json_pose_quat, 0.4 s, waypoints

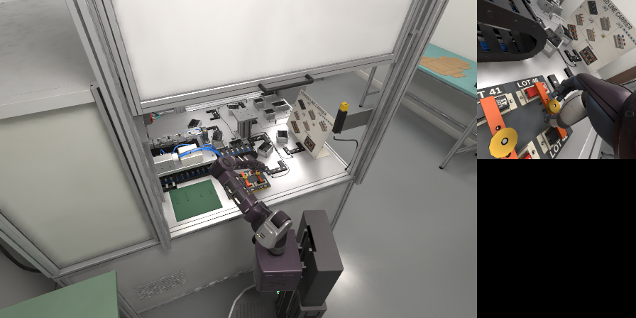R 56 -637 63, 0 0 -100, -67 -74 0, 34, tips 12 16 104, 20 62 105, 5 62 105, -9 34 52, -18 33 48. Base. Camera 200 480 1252, -2 -72 -69, -100 3 0
{"arm": {"position": [0.056, -0.637, 0.063], "rotation": [0.001, 0.933, -0.360, -0.001], "gripper": 0.034, "thumb": [0.012, 0.016, 0.104], "index": [0.020, 0.062, 0.105], "middle": [0.005, 0.062, 0.105], "ring": [-0.009, 0.034, 0.052], "little": [-0.018, 0.033, 0.048]}, "base": [0.000, 0.000, 0.000]}

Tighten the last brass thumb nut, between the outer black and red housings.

{"arm": {"position": [0.054, -0.635, 0.062], "rotation": [-0.004, 0.984, -0.178, 0.001], "gripper": 0.033, "thumb": [0.013, 0.017, 0.105], "ring": [-0.009, 0.034, 0.055], "little": [-0.017, 0.033, 0.049]}, "base": [0.000, 0.000, -0.001]}
